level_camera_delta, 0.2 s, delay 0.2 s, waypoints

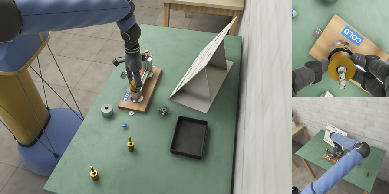R -73 776 833, 1 100 1, -27 0 96, 33, tips 0 -29 176, 15 27 177, -15 27 178. Base. Camera 894, -3 72 69, 100 3 0

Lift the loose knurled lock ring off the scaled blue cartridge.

R502498502499413500486t500524490i500480493m500479493 B500501500
